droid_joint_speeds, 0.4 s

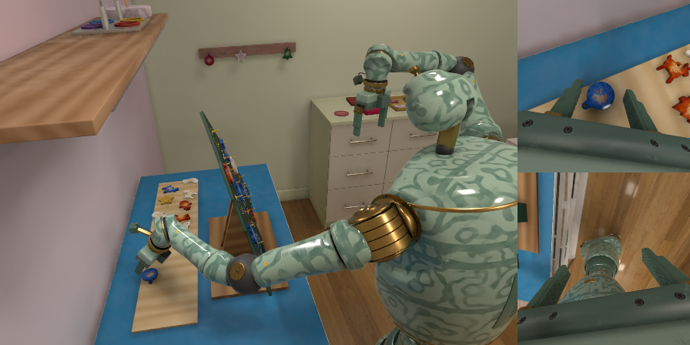R joints 141 39 -97 108 -94 120 -148, 399 -153 400, 1 2 -100, -4 -100 -2, 110. L joints 59 41 -27 51 56 -71 -141, 674 550 65, 52 24 -82, 42 -91 0, 63. Torso joints 279. Base. Camera -238 787 862, 69 -53 -49, -63 -78 -4

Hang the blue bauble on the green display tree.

[0.00, 0.00, 0.00, 0.00, 0.00, 0.00, 0.00, 0.00, -0.03, -0.06, -0.03, -0.16, -0.05, 0.21, -0.12, 0.43, 0.000, 0.000, 0.000, 0.000]
